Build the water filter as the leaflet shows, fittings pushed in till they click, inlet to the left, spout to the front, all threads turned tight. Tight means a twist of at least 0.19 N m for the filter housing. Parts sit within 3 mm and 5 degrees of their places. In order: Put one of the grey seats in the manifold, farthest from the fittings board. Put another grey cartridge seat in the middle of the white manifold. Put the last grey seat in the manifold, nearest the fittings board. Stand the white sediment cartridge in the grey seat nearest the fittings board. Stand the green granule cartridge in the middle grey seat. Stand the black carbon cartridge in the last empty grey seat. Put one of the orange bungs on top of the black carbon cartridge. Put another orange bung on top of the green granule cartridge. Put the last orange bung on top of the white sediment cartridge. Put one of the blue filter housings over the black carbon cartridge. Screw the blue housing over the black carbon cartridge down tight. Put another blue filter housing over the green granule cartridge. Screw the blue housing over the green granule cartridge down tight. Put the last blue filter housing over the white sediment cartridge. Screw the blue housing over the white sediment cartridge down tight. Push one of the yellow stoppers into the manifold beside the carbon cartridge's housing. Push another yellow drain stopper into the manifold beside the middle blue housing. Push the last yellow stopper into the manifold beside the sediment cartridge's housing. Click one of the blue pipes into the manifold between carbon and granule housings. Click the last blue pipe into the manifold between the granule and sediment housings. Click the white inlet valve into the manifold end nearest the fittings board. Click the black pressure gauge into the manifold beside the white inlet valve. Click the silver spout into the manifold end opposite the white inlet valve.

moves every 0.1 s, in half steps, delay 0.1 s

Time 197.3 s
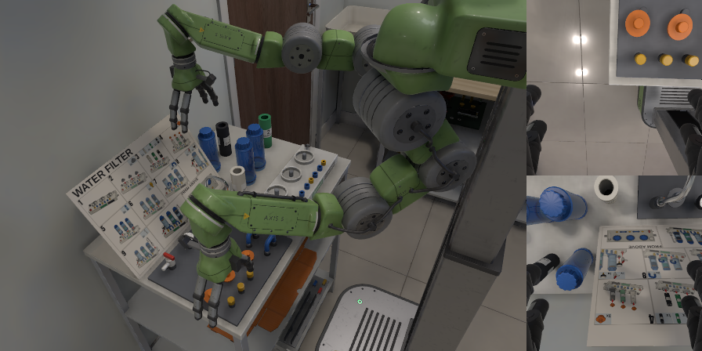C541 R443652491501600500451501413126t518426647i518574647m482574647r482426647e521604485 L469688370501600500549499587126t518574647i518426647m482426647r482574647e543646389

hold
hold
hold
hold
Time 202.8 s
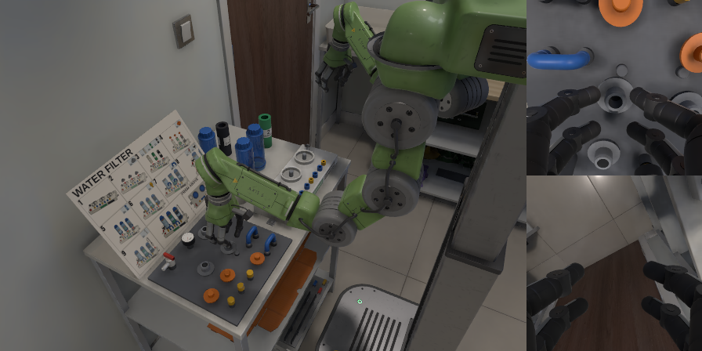C541 R552677571489598518414500449052t518466647i518534647m482534647r482466647e592644496 L463715430500600500450500413025t518521646i518480647m482480647r482520647e533667400

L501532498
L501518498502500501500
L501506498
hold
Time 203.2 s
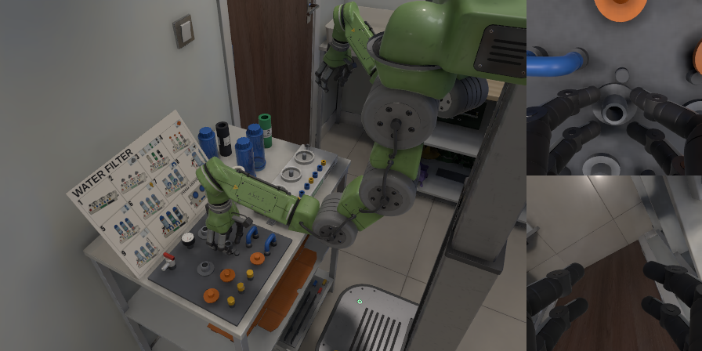C541 R552677571489598518414500449052t518466647i518534647m482534647r482466647e592644496 L463721430500600500450500413025t518521646i518480647m482480647r482520647e533668400

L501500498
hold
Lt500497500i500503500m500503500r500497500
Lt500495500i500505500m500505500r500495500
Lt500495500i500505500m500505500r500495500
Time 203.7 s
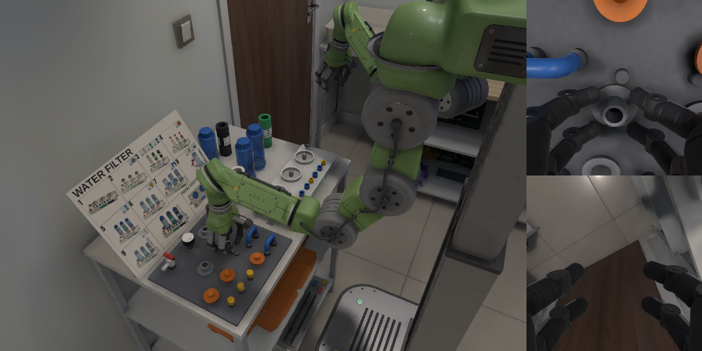C541 R552677571489598518414500449052t518466647i518534647m482534647r482466647e592644496 L463721430500600500450500413024t518520647i518480647m482480647r482520647e534668400

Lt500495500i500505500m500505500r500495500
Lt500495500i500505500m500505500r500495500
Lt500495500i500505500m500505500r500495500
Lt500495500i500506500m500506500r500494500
